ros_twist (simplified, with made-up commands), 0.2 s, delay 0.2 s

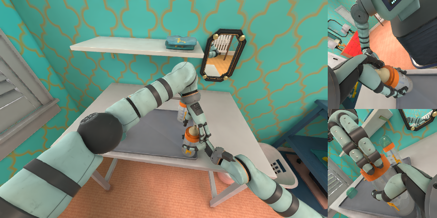R 477 -129 81, 20 97 -17, 98 -20 -1, 31, tips 14 14 103, 17 59 104, 5 57 103. L 471 -151 146, 0 -1 -100, 88 48 0, 73, tips 14 3 104, 17 -83 105, 3 -82 105. Camera 218 -11 488, 75 -8 -66, -9 -100 2

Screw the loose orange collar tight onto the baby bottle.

right_twist: {linear: {x: 0.001, y: -0.005, z: 0.002}, angular: {x: 0.05, y: -0.01, z: 0.00}}
right_gripper: {position: 0.033}
right_thumb: {thumb_x: 0.000, thumb_y: -0.061, thumb_z: 0.005}
right_index: {index_x: 0.001, index_y: 0.040, index_z: 0.005}
right_middle: {middle_x: 0.000, middle_y: 0.020, middle_z: 0.005}
left_twist: {linear: {x: 0.016, y: 0.050, z: 0.154}, angular: {x: -0.03, y: -0.01, z: 0.71}}
left_gripper: {position: 0.072}
left_thumb: {thumb_x: 0.000, thumb_y: 0.000, thumb_z: 0.000}
left_index: {index_x: 0.000, index_y: 0.000, index_z: 0.000}
left_middle: {middle_x: 0.000, middle_y: 0.000, middle_z: 0.000}
